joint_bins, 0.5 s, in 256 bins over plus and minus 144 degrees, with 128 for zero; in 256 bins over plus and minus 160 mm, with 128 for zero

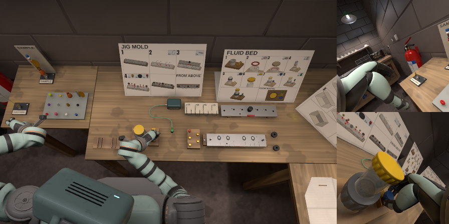R joints 11 0 -44 109 13 -147 135, 361 -101 61, 14 -15 -98, 65 -74 20, 18, tips 13 24 104, 19 55 104, 5 53 105. L joints 71 92 -102 130 62 -115 -165, 388 474 187, 42 27 -87, -14 -93 -35, 72, tips 13 3 105, 19 -82 106, 5 -82 105. Torso joints 355. Base. Camera 43 -186 1187, 38 1 -93, 1 -100 0

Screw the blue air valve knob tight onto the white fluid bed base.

128 128 128 128 128 128 128 65 124 108 135 129 138 131 128 137 132 128 128 128 128 128 128 128 229 128 128 128 128 128 128 128 128 128 128 128 128 128
